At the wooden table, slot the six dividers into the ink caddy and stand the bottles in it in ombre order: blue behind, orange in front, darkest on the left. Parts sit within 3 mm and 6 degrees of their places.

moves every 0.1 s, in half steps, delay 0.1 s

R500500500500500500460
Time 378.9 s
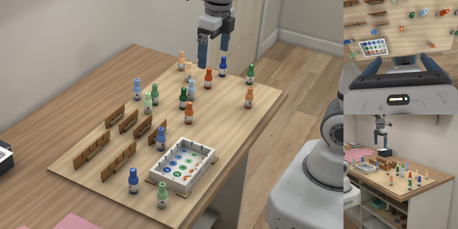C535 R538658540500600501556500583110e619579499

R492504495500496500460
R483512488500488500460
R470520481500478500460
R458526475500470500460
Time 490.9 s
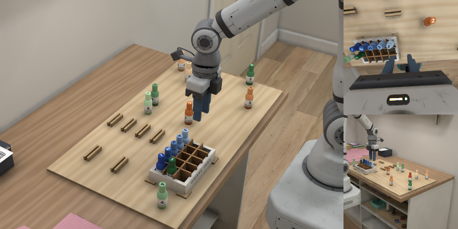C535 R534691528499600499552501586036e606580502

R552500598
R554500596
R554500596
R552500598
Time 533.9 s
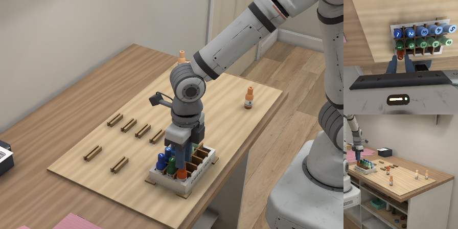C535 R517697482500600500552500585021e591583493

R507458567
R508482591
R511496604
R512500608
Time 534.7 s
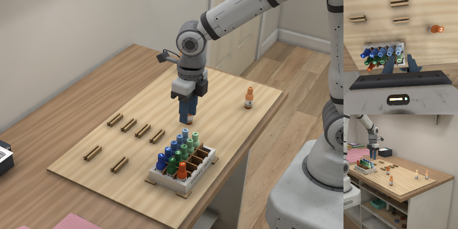C535 R522691523500600500552501585036e597582504

R512500610
R511504606
R508516591
R506528573
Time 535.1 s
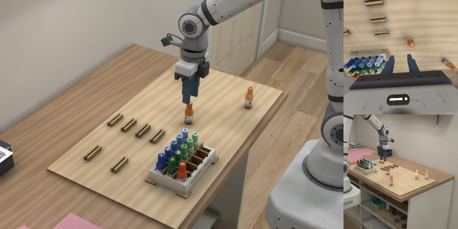C535 R524693547500600500552500585036e594583511

R503534545
R502534518
R502522504
hold
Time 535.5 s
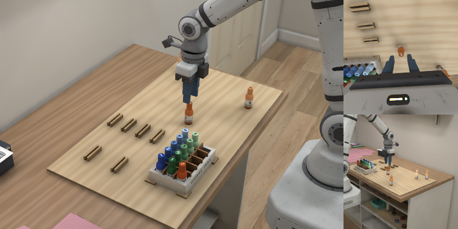C535 R525699551500600500552500585036e590585515

hold
hold
hold
R498516502
R498530504
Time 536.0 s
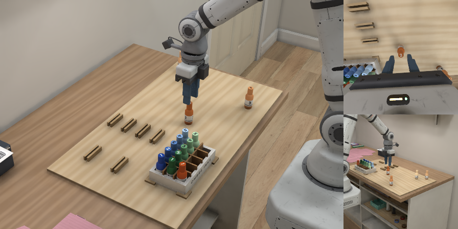C535 R525700551500600500552500585036e589585515

R498536504
R500530502
R500516500
hold
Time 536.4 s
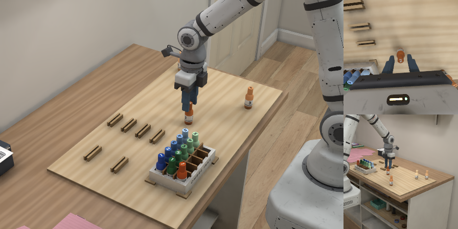C535 R524706552500600500552500585036e586587517

R500500500
R500500500500500500464
hold
hold
hold
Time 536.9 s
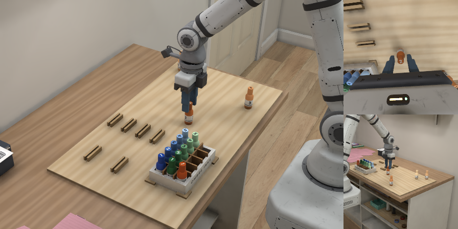C535 R524706552500600500552500585025e585587517

hold
hold
hold
hold
R502476498
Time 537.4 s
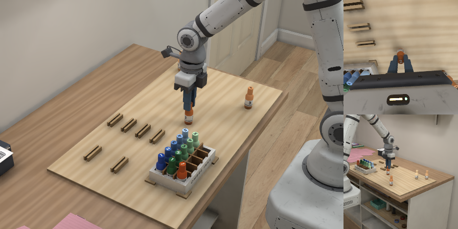C535 R524706552500600500552500585016e585587517

R500450498
R499422492
R498408480
R499412452
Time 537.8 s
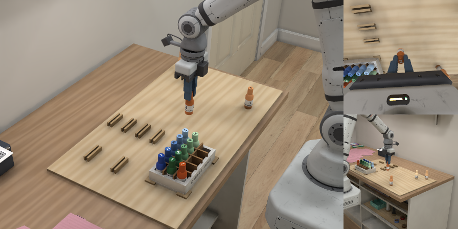C535 R524691550500600501552500585016e594584512

R496428425
R494456403
R494482391
R494496387
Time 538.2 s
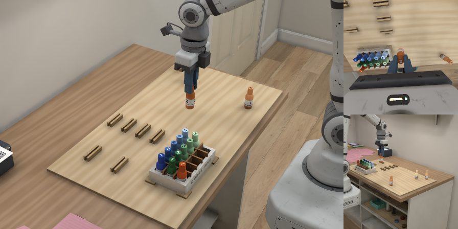C535 R523681530500600501552499585016e602581504

R494500387
R494500385
R494500385
R494504387
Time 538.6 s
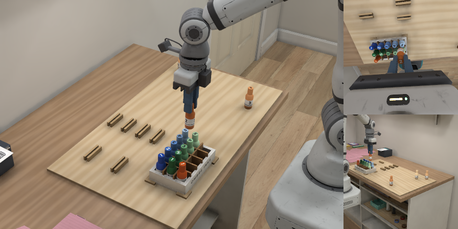C535 R522680506500600501552499585016e604580499

R493512395
R494534421
R497554449
R498558478
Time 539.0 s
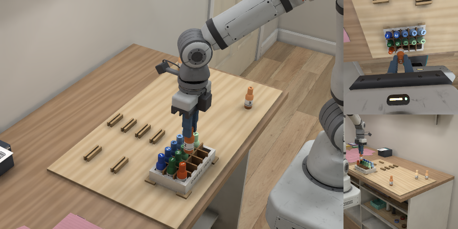C535 R521687488500600501552499585016e600581496

R501544494
R502524500
R500508500
hold
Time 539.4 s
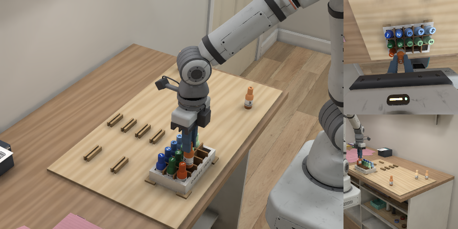C535 R521693487500600500552500585016e597582495

hold
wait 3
R500510500
R502522500
R502532500
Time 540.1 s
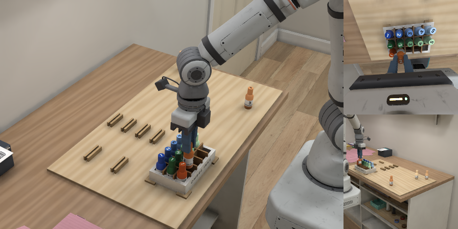C535 R521695487500600500552500585016e595582495

R500536500
R500538500
R500536500
R502522500
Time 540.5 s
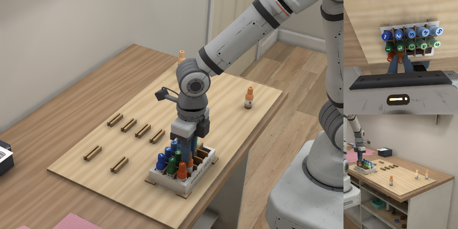C535 R521703487500600500552500585016e590584495

hold
hold
R500500500500500500514
R500500500500500500505
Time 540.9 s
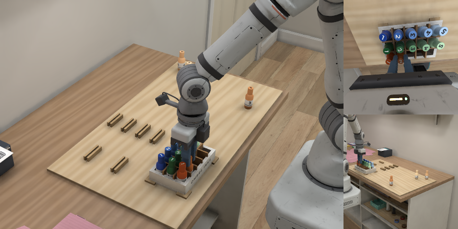C535 R521704487500600500552500585016e590584495

hold
hold
hold
hold
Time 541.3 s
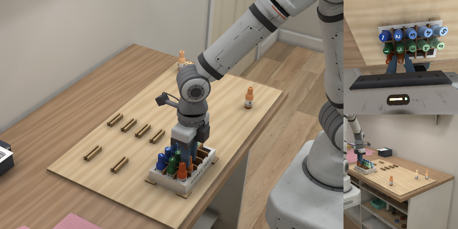C535 R521705487500600500552500585021e590584495

R500488500
R500466500
R505448511
R515440526
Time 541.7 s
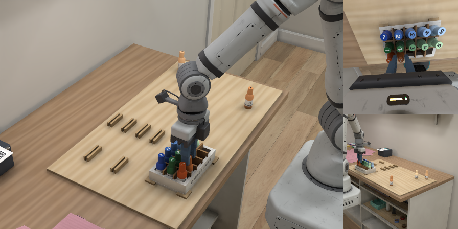C535 R521700488500600500552500585021e594582495

R531450550500500500515
R546472575
R557492591
R560500597
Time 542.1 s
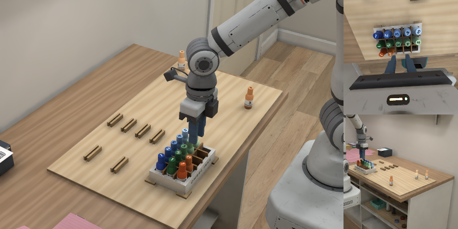C535 R529691500499600500552500585034e607580499

R560500597
R560500597
R560500599
R560500599
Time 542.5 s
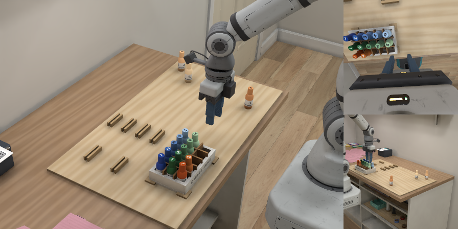C535 R542691521499600499552501585036e615579500

R562502599
R560502599
R560500599
R560500599
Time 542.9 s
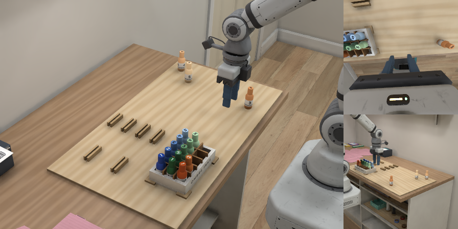C535 R555691542499600499552501585036e618579500

R560500599
R560500599
R556508593
R550520580
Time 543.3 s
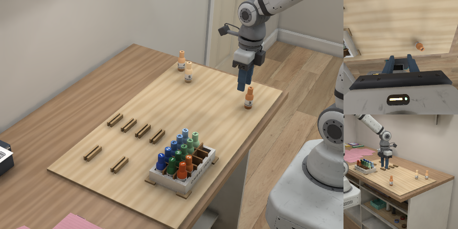C535 R568691563499600500552501585036e615579505

R534532558
R517538530
R505530511
R502514502
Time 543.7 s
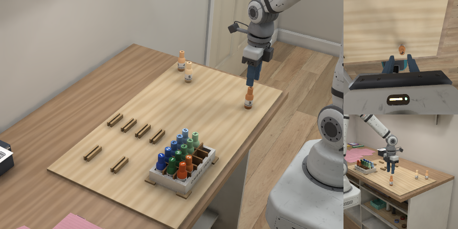C535 R574698573500600500552500585036e611580512

R502504500500500500500
R500500500
hold
hold
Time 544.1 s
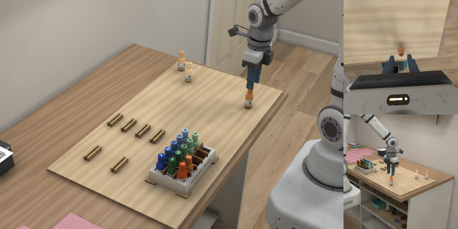C535 R574699573500600500552500585036e611580513

hold
R498516504
R495532508
R495536506
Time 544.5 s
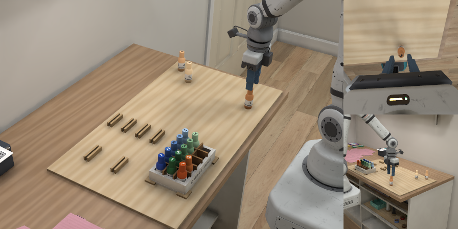C535 R573702574500600500552500585036e609581516

R498530502
R500516500
hold
R500500500
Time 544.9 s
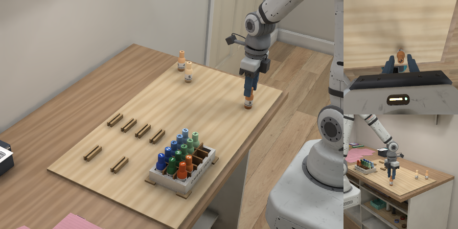C535 R573706574500600500552500585036e607582519

R500500500500500500464
R500500500
hold
hold
hold
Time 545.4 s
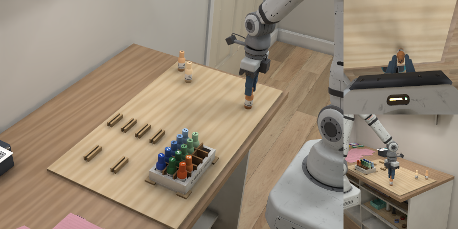C535 R573706574500600500552500585016e607582519

hold
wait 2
R500480500
R500456500
R498430496
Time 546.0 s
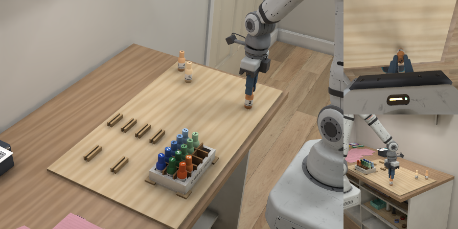C535 R573704574500600500552500585015e609581516

R493414487
R481414470
R469424448
R457448429
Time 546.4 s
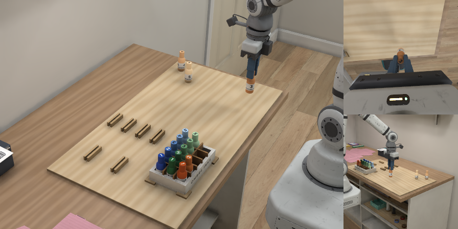C535 R570686570500600501552500585015e617579503

R451474416
R447492410
R445498410
R445500410
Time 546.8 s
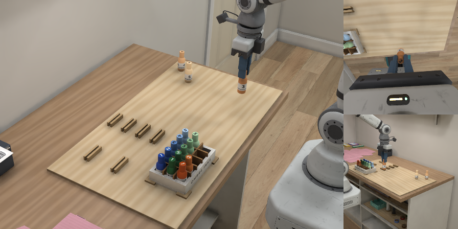C535 R560681552500600501552499585015e622579497

R446502408
R446502408
R446502408
R443502409
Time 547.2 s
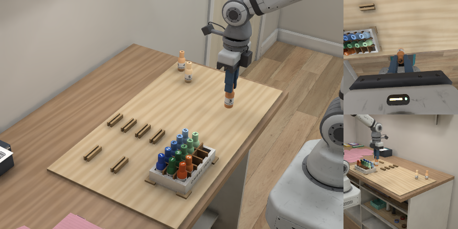C535 R548680532500600501552499585015e622579497

R443502409
R446502408
R446502408
R445508410
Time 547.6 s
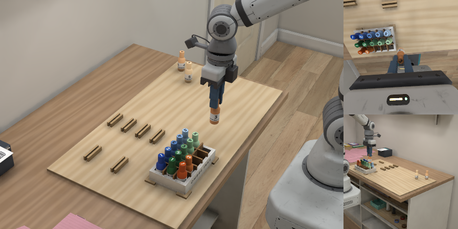C535 R536680513500600501552499585015e616579499

R447516414
R459538431
R471556451
R485554474
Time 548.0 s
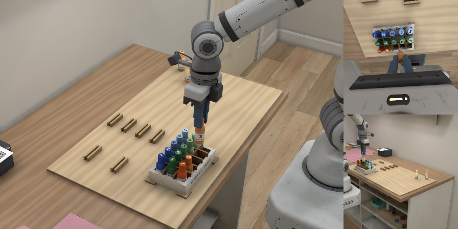C535 R526686496500600500552500585015e605580498

R495540489500500500500
R500522498
hold
hold
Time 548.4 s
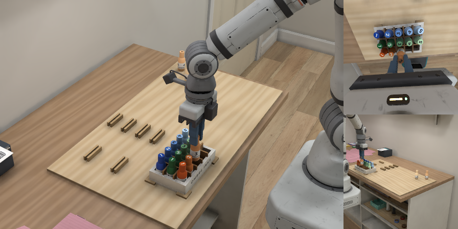C535 R525693494500600500552500585015e601581497

hold
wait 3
R500508500
R498516500
R498520500
